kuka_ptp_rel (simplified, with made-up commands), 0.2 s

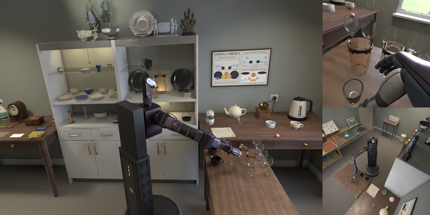R joints 53 64 -85 76 31 -22 109, 561 -400 792, 36 37 -86, 72 -69 0, 72, tips 13 -3 104, 18 82 105, 3 81 105, -10 82 103, -23 82 89. Torso joints 661. Base. Camera -794 -1282 1790, 57 75 -35, 78 -62 -6

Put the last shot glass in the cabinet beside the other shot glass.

PTP_REL {A1 -0.72, A2 -0.84, A3 0.47, A4 -1.12, A5 -0.57, A6 0.82, A7 0.62}
